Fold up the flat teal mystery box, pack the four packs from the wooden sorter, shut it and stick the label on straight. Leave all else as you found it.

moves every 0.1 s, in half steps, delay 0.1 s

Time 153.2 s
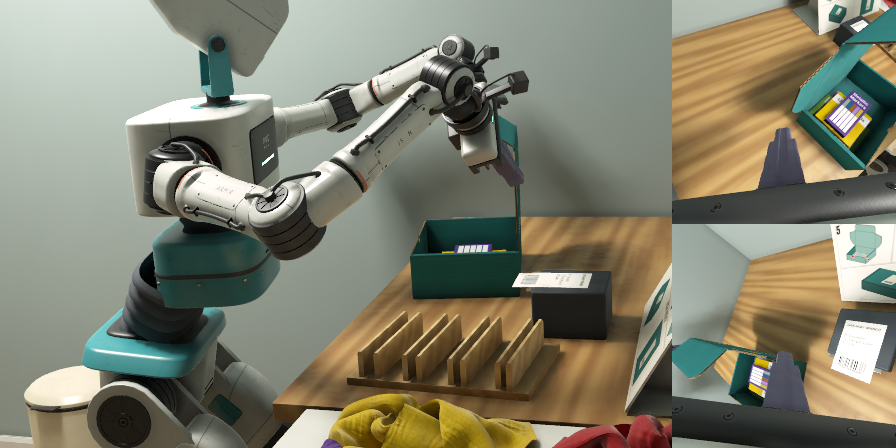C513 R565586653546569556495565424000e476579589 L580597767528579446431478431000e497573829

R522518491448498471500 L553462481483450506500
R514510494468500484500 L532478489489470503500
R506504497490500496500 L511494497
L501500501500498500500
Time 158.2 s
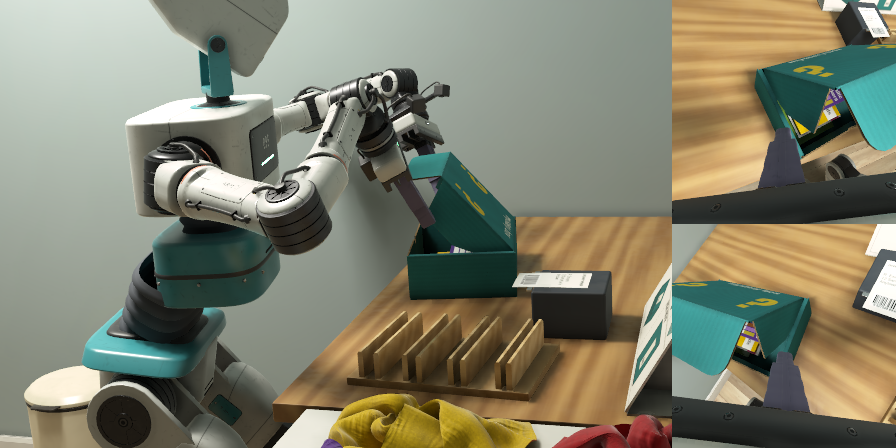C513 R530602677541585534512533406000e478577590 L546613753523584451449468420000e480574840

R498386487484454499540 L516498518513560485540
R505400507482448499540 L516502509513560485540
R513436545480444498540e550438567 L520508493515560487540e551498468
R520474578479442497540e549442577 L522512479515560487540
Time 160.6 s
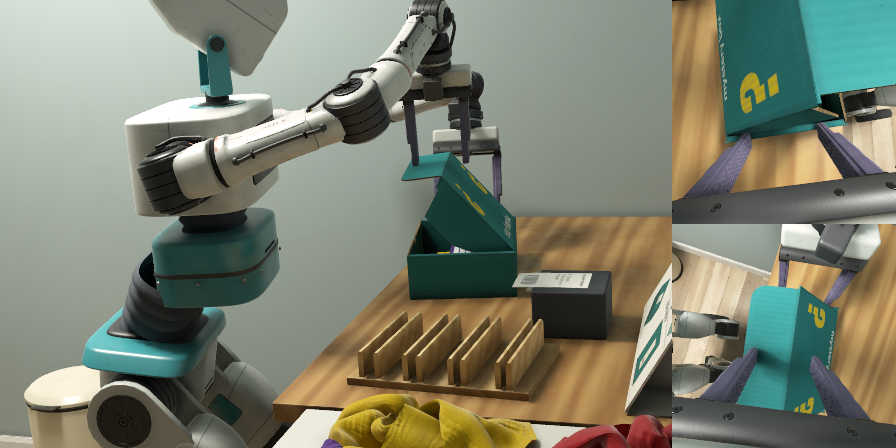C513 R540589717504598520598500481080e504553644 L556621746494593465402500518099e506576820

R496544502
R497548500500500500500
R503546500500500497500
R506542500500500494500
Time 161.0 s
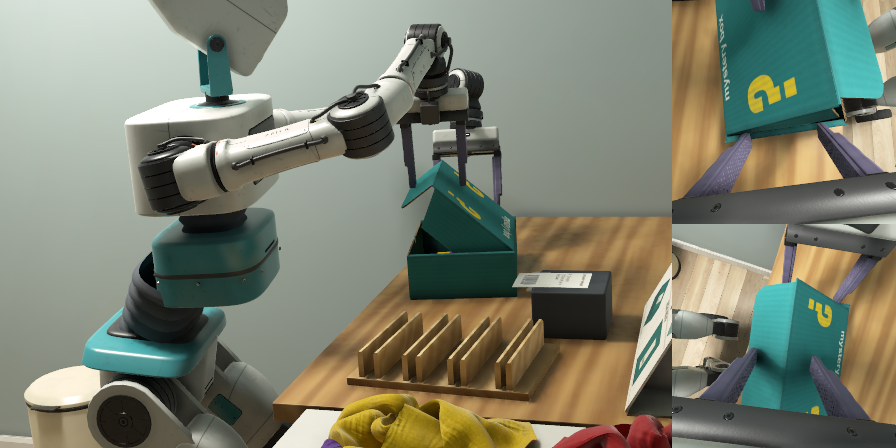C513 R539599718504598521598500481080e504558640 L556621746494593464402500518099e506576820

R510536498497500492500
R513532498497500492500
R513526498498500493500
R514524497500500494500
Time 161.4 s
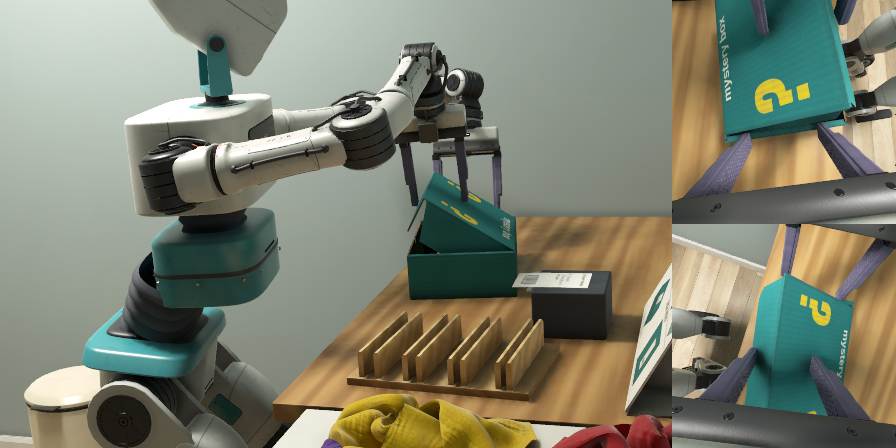C513 R540606718509598519598494481080e505561638 L556621746494593464402500518099e506576820

R513520498498500496500
R513518498498500496500
R506518500498500490500
R500520500496500483500
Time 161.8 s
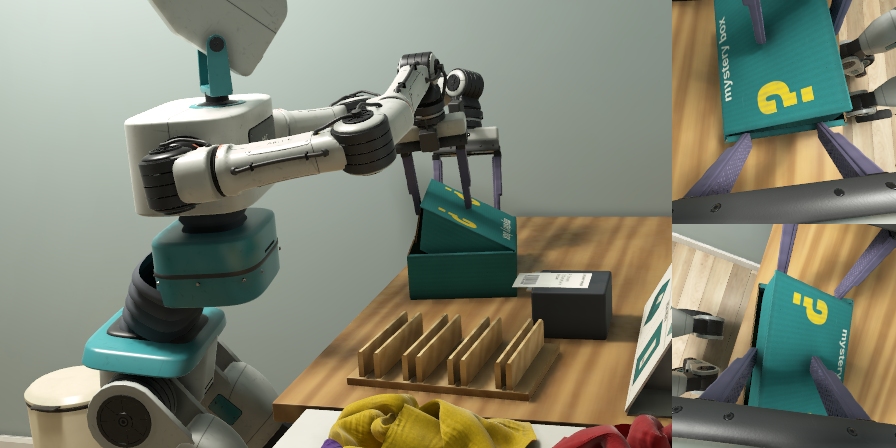C513 R541610717513597519598491481080e505563637 L556621746494593464402500518099e506576820

R496522502496500480500e497494486
R496522502495500479500
R496520502496500480500
R494516500497500486500
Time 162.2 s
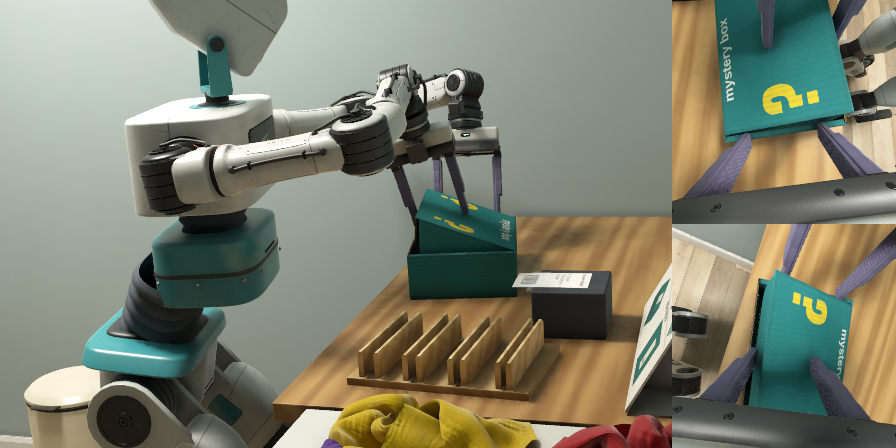C513 R539614718527595516595476482080e504562635 L556621746494593464402500518099e506577820

R487512502499500504500
R479510505502500521500
R473514505506498529500
R471516506506498529500
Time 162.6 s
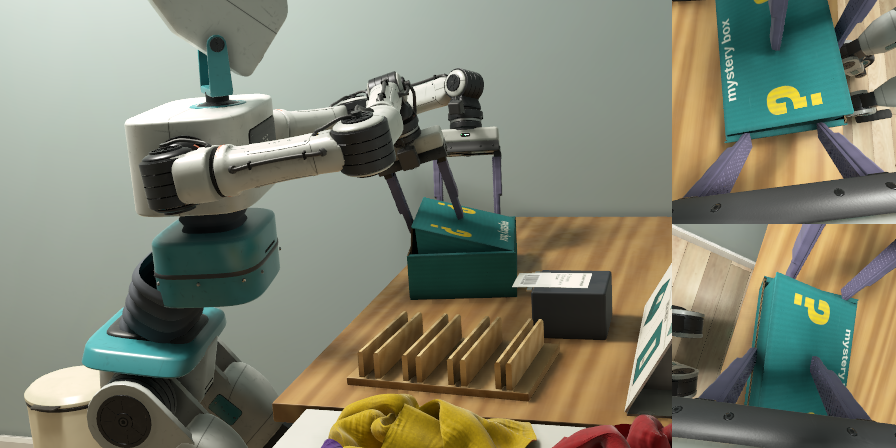C513 R537616718526595516595477481080e504564635 L556621746494593464402500518099e506577820

R476520505506500532500
R479524505506500535500
R485526505506500532500
R490524505504500528500
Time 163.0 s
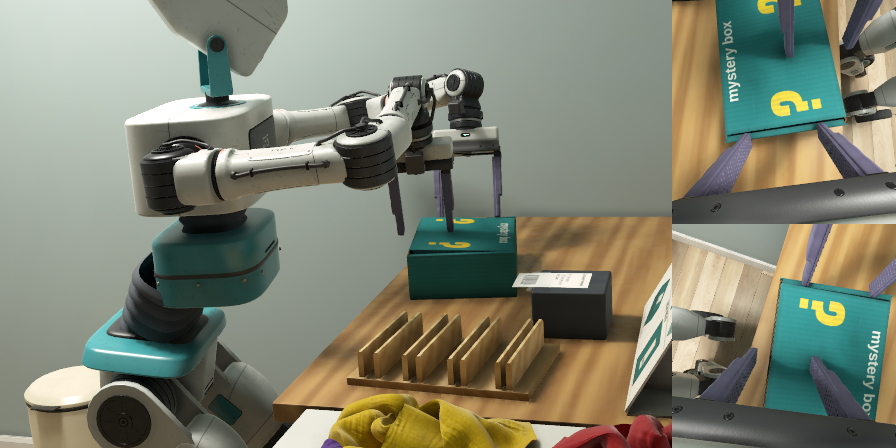C513 R531620719504598520598500481080e505569636 L556621746494593464402500518099e506577820

R492518503504500520500
R492522503
hold
R492522503500498508500
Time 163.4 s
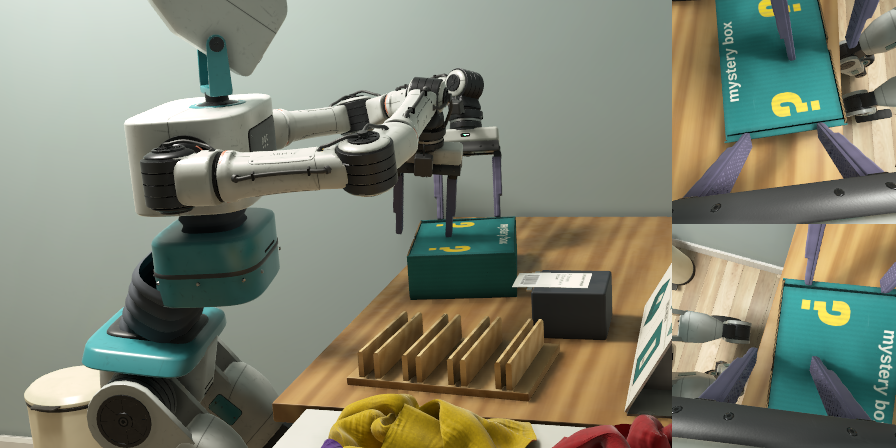C513 R531620719494597523598510481080e505571637 L556621746494593464402500518099e506576820

hold
hold
R500482500497498497500
R509446490495500485460
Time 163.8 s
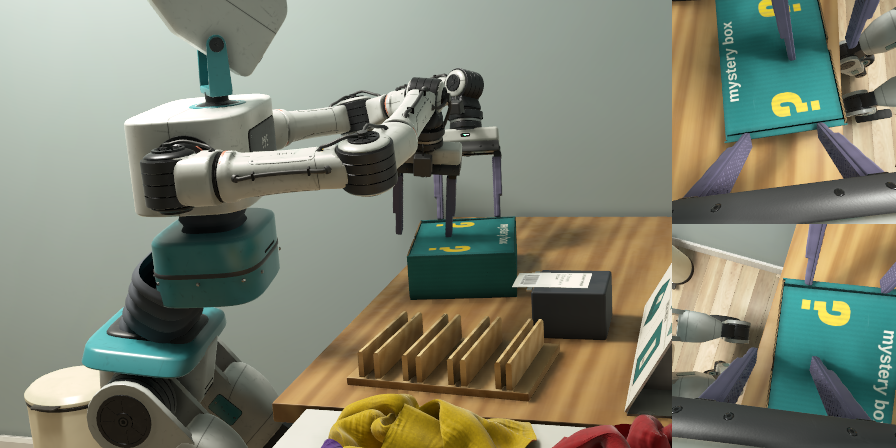C513 R531620719495597522598509481080e505571637 L556621746494593464402500518099e506577820

R524440459493502475500e489450465
R529464426490504472500
R531488409490506472500
R531500404489508474500
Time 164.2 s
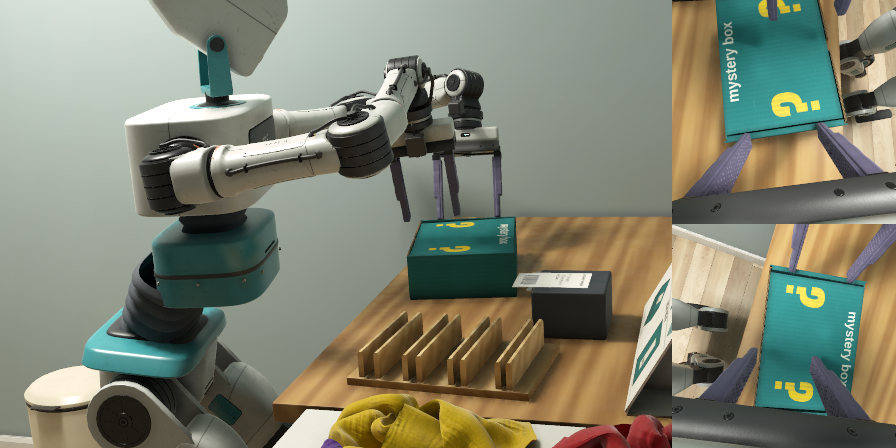C513 R535610708516598516597488479074e503562630 L556621746494593464402500518099e506577820

R531504401488508475500
R531504401486508474500
R531504401486508474500e463496434
R531504401488508475500e459498435
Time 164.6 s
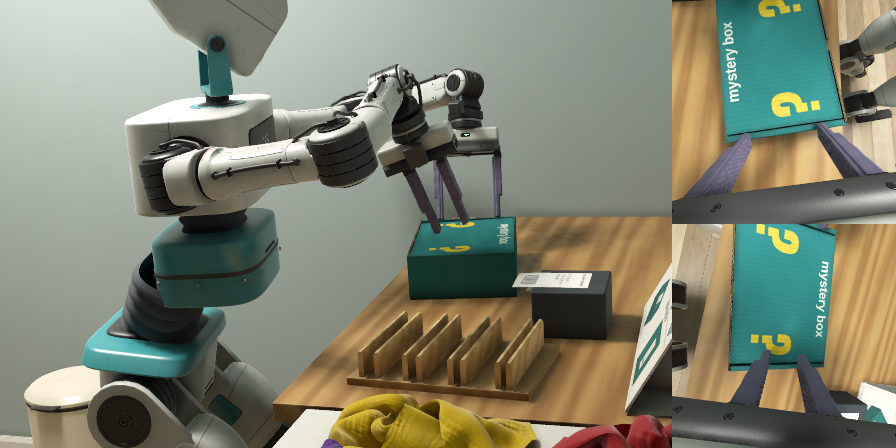C513 R542611685536593506591466475040e496562613 L556621746494593464402500518099e506577820

R531504401488508475500e456502438
R530504402487506472500
R530502402487506472500
R528502401488508475500
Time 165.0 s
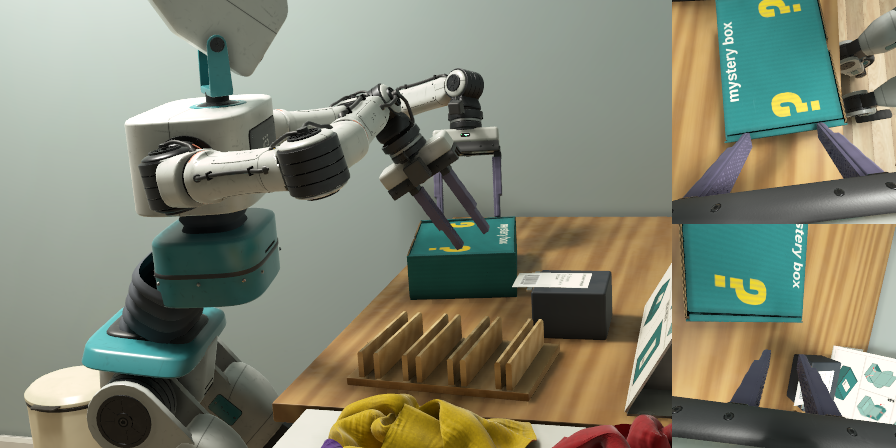C513 R548611663555583495580446475040e486563598 L556621746494593464402500518099e506577820

R528502401488508475500
R527502408488508475500
R516502444492504485500
R506500484
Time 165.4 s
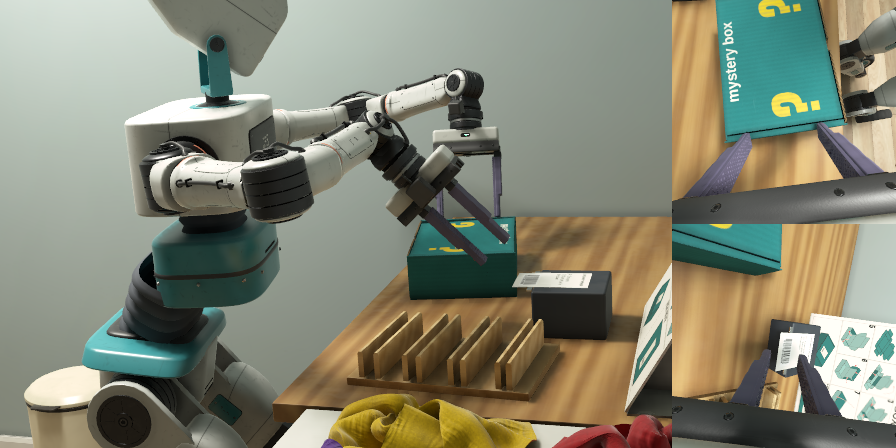C513 R553611643569571485567430476040e474567587 L556621746494593464402500518099e506577820

R503502500
hold
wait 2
R503502500
R504502501
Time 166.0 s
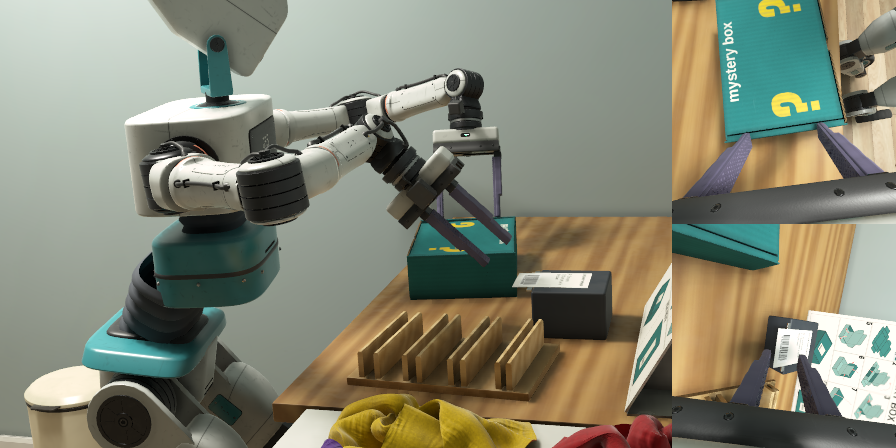C513 R554611642569570485567429477040e472568586 L556621746494593464402500518099e506577820

R504502501
hold
hold
R513522498
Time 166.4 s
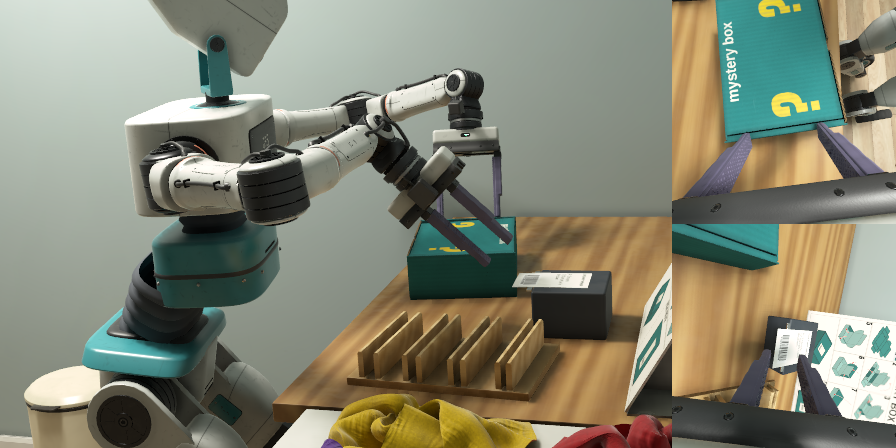C513 R554611642569570485567429477040e472568586 L556621746494593464402500518099e506577820

R524542495
R529548494e506514503
R531542493
R532528491
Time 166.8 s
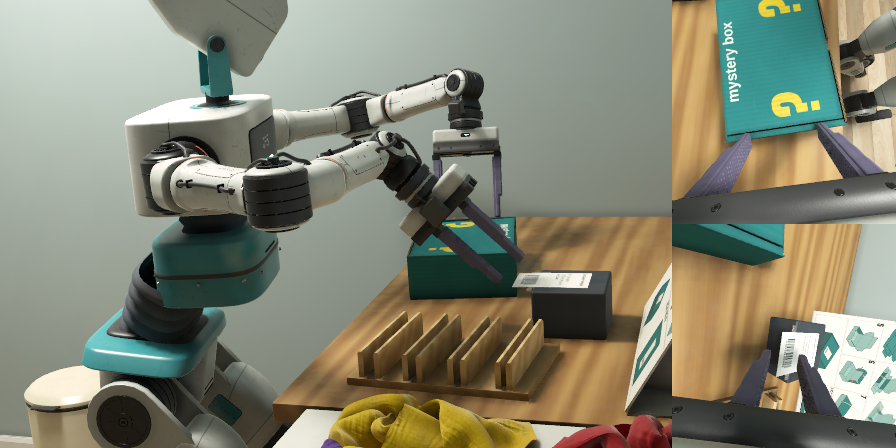C513 R559619641569571485567429477040e474570587 L556621746494593464402500518099e506577820

R529514492500500500480
R518500495
R508492497500500500470
R504484498
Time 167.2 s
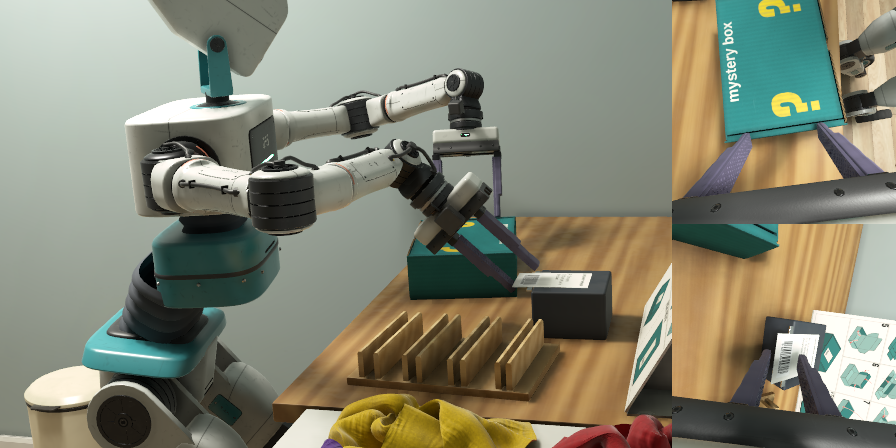C513 R564621639569570485567429477038e475572588 L556621746494593464402500518099e506577820

R506482500
R503490500
hold
hold
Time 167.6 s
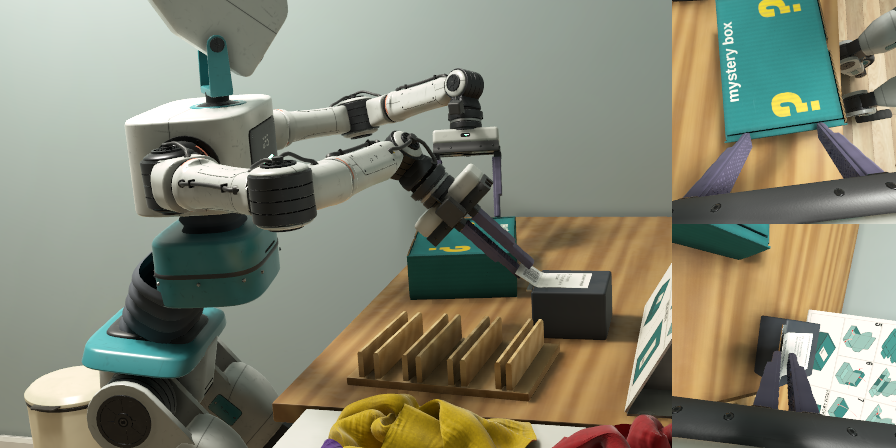C513 R564618639569570485567429477010e475571588 L556621746494593464402500518099e506577820

R501502501500500500490
hold
hold
hold
R501504501
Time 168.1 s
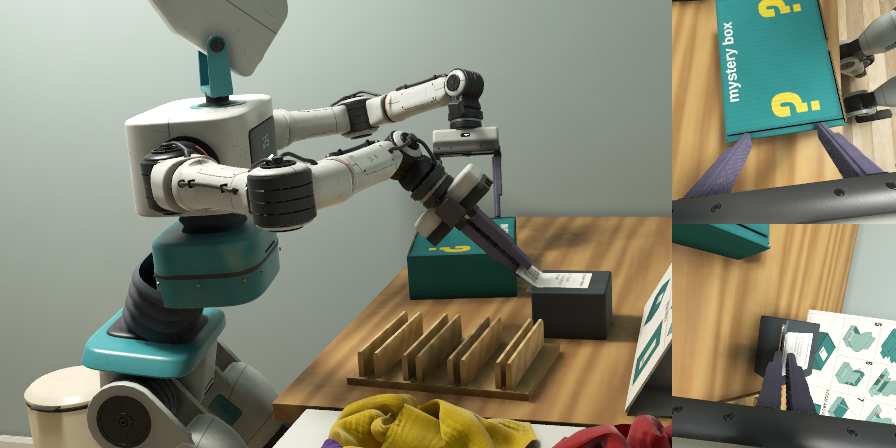C513 R564618639570570485566429477000e475571588 L556621746494593464402500518099e506577820

hold
R501500501
R510482498502500504500
R518462495503500506500
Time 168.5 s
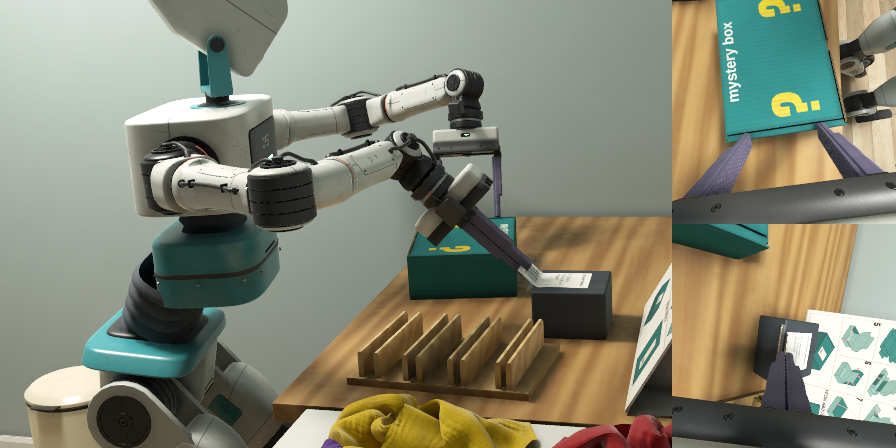C513 R564618639570570484566429477000e475571588 L556621746494593464402500518099e506577820

R525446493503500506500
R522446493503500508500
R520438493503500508500
R515434498503498508500e511462515
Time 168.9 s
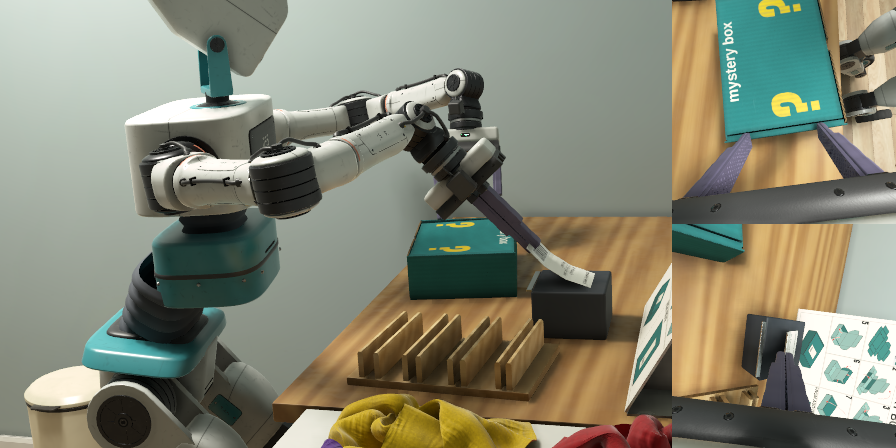C513 R568608638566574486570433475000e477566589 L556621746494593464402500518099e506577820

R506430514502498510500
R495432536502498510500
R483462566502496507500
R478492589502496504500
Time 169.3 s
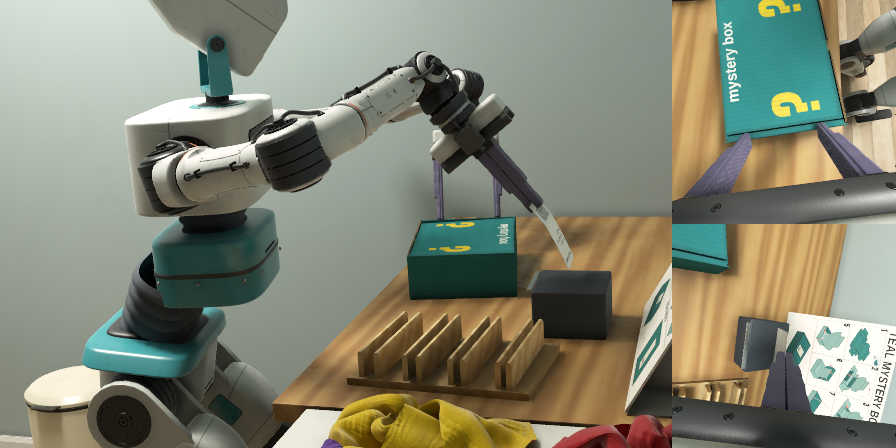C513 R569592641560579489575439475000e480557594 L556621746494593464402500518099e506577820

R476506597500496503500
R473506600500494500500e533482547
R475506599500494500500e533482552
R475508599500494503500e535486556
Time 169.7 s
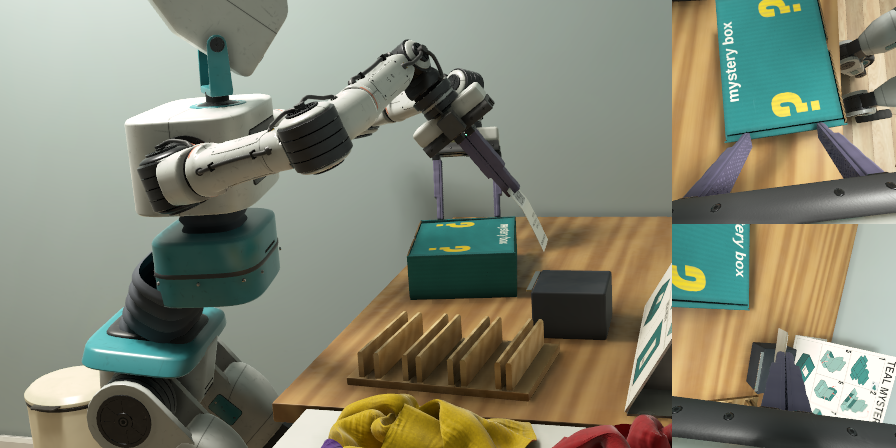C513 R563591662559580491577440477000e488554604 L556621746494593464402500518099e506577820

R476508600500492503500e534488561
R476506600501494501500e531488564
R475508599501494501500e528490567
R475506599501494501500e526490572
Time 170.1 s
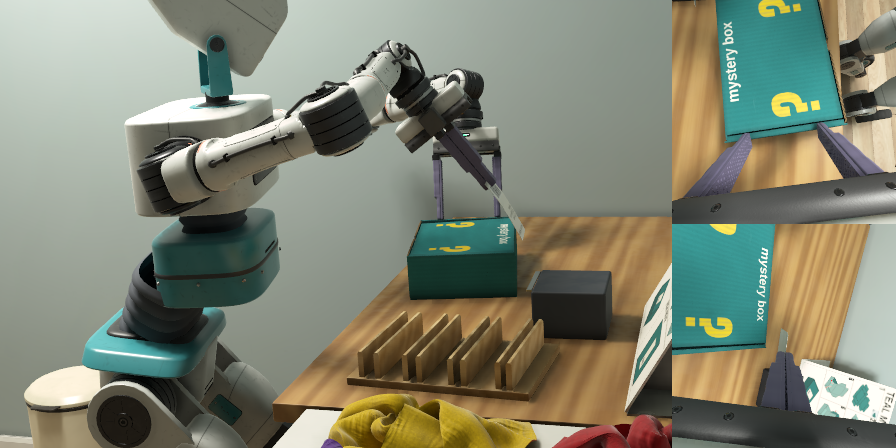C513 R557592684559581494579441481000e496551617 L556621746494593464402500518099e506577820

R475506599501494501500e522490574
R477506593501494501500
R486506557
R497504519501498501500
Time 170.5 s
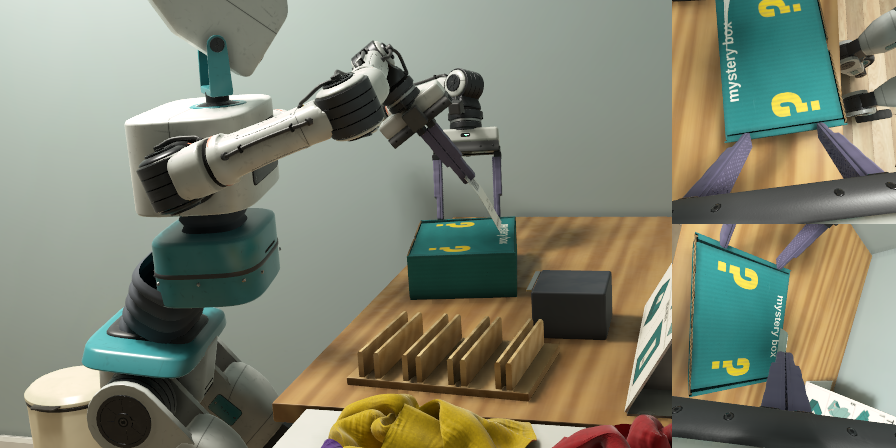C513 R552593706558581497580442484000e501548634 L556621746494593464402500518099e506577820

hold
hold
R503520500500498500500
R503536500500496500500
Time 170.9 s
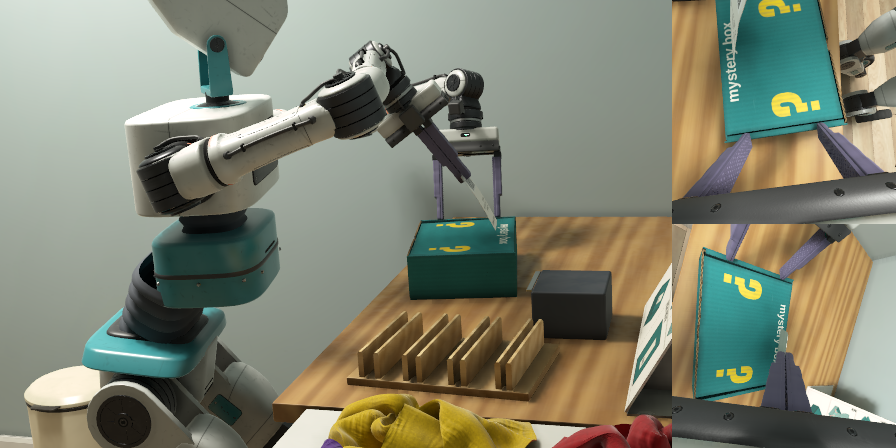C513 R551594708558581498580442484000e501548636 L556621746494593464402500518099e506577820

R501534499
R496526502
R482530505500500497500
R468536509498500493500
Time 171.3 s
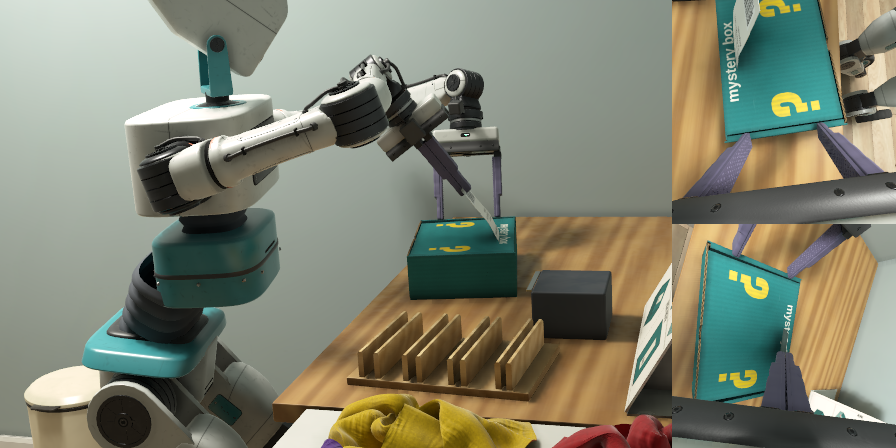C513 R550600708558581499580442486000e502552634 L556621746494593464402500518099e506577820

R466540507497500492500
R471542506498500493500
R478544504498500493500
R483544504498500493500
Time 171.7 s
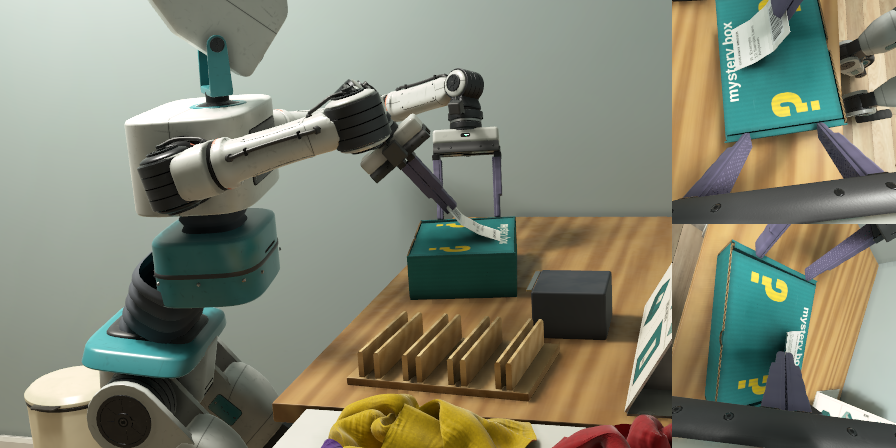C513 R543609709563578498577437486000e503555636 L556621746494593464402500518099e506577820

R487538502498500493500
R492528500498500496514e502504510
R494516500
R496506502
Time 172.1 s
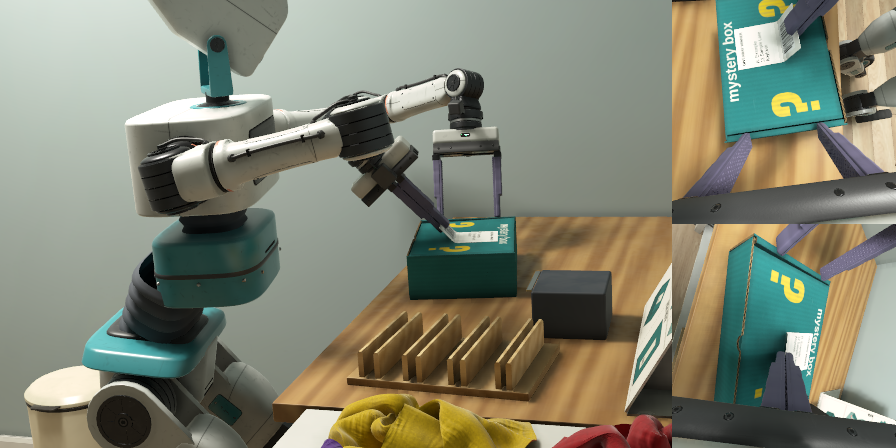C513 R540617710568574497573433487000e504558638 L556621746494593464402500519099e506577820

R496502502500500503500 L499522501506500500500
hold
hold
R500498500
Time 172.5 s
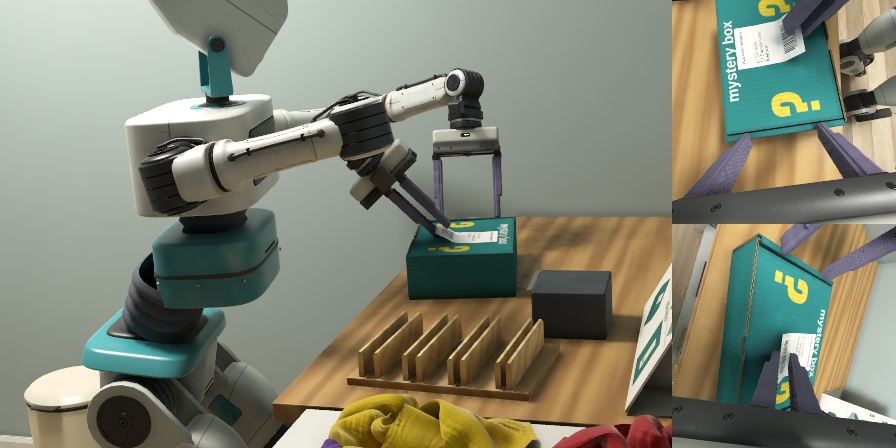C513 R539617710567574497573433487014e504558638 L556621746494593465402500519099e507577820

R492492500
R480484501
R473478503
R476478502
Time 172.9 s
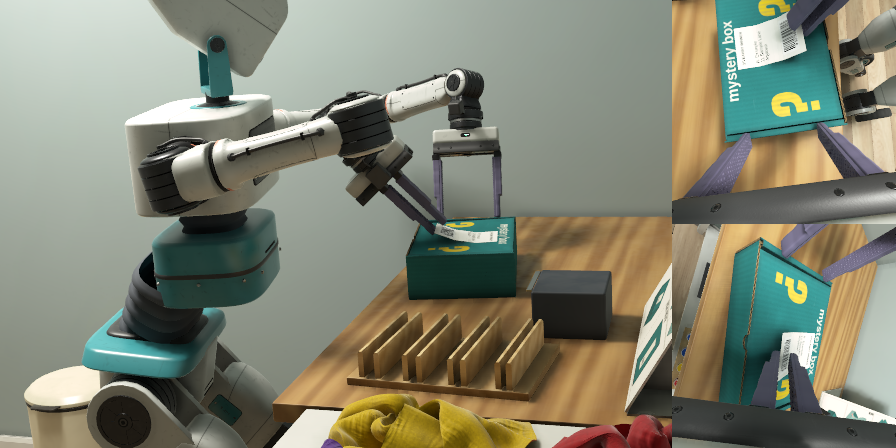C513 R537615710567574497573433487014e504556638 L556621746494593465402500519099e507577820

R485488502
R497498500
hold
hold
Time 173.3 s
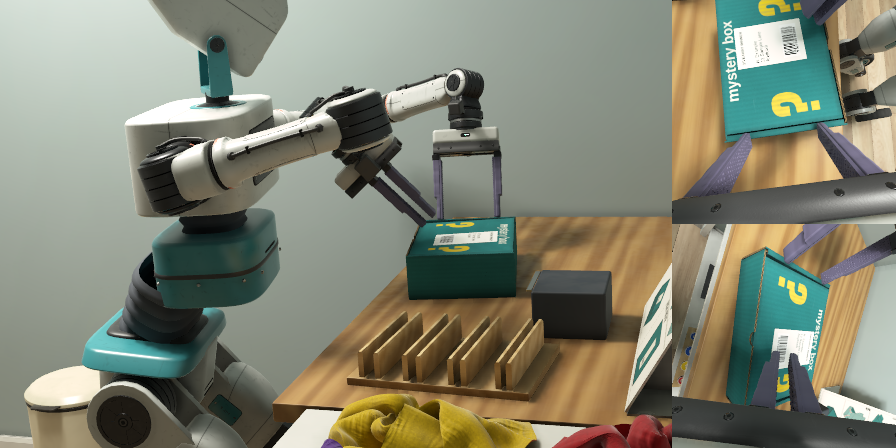C513 R533612710567574497573433487014e504555639 L556621746494593465402500519099e507577820

R520512499496504504486
R535524497495506509500
R538530497493506510500
R535530497493506510500
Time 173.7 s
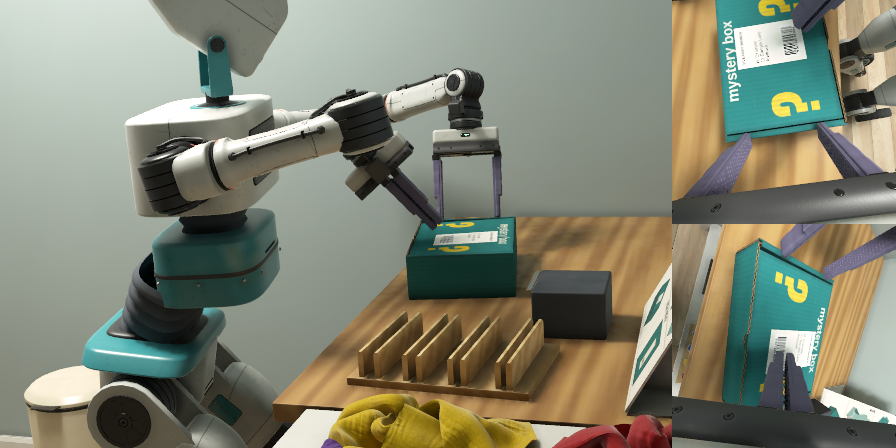C513 R538615710564577493576436487000e504556640 L556621746494593465402500519099e507577820

R523532499
R508532500
R503520500500500500500
R500512500
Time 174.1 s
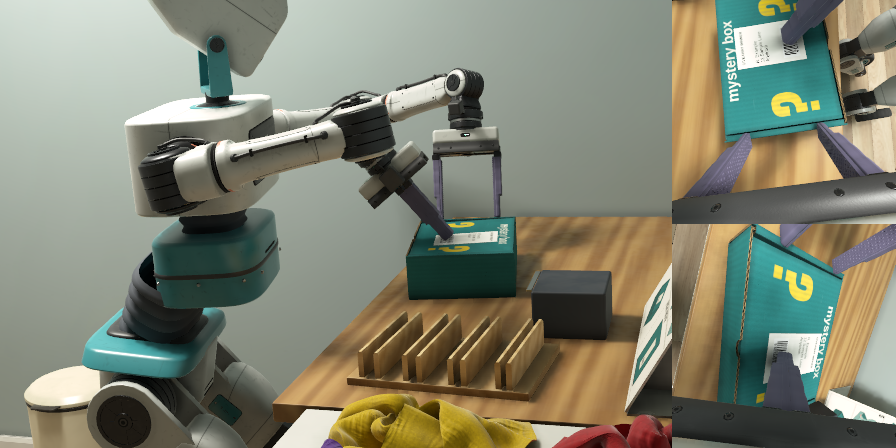C513 R542620710561578490577438486000e505559642 L556621746494594465402500519099e507576820

R500500500
R503486500
R520484496
R538492494
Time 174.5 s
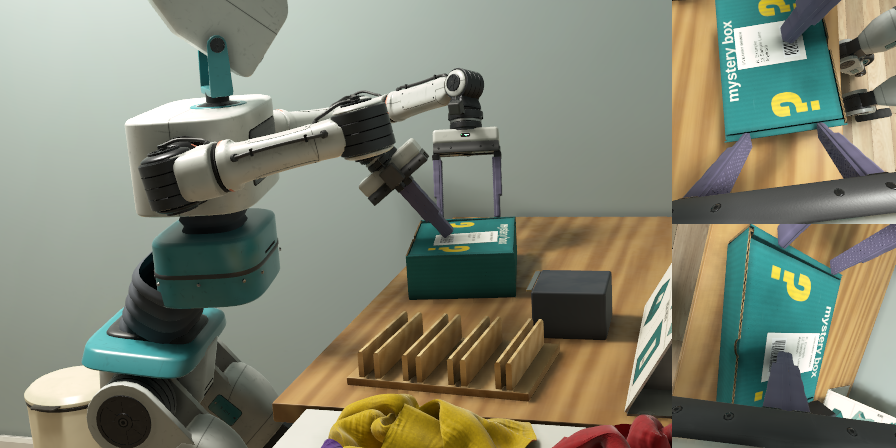C513 R542618710561579490578438487000e505559642 L556621746494593465402500519099e507577820

R545498492
R542502492
R527516497e500500497
R510528501e501506501
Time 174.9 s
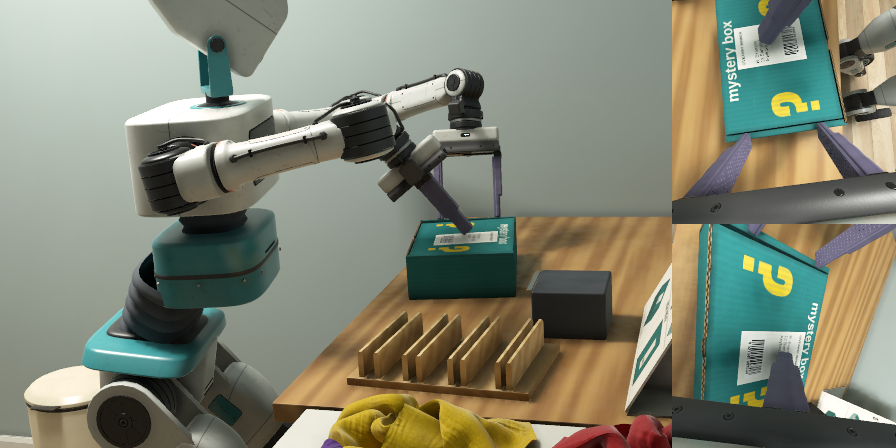C513 R551618708560579490578439487000e505559640 L556621746494593465402500519099e507577820

R501520501
R500512500
R500500500
R503488500
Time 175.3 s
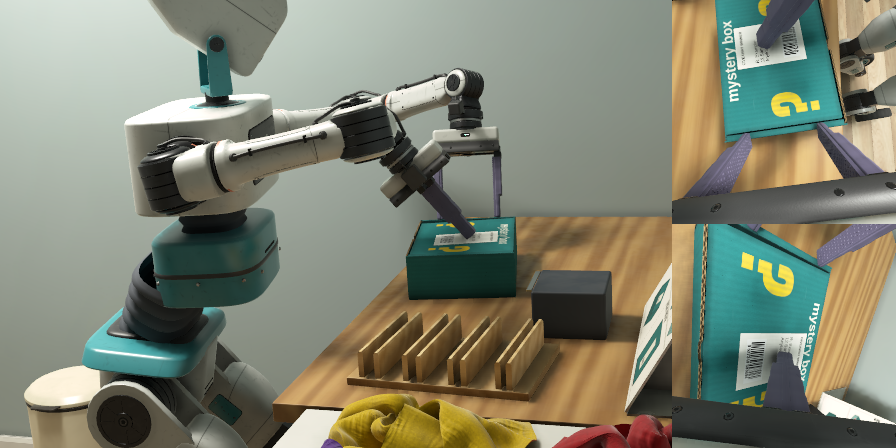C513 R552620708561578490577438486000e505559640 L556621746494593465402500519099e507576820

R518484498
R538490494
R545498492
R542504492
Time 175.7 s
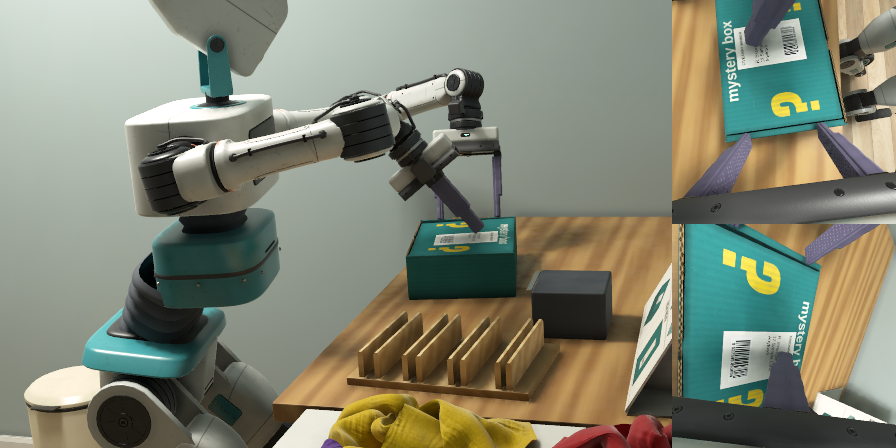C513 R557617707561579490578438487000e505558640 L556621746494593465402500519099e507576820

R527516497
R511526499
R501520501
R500512500
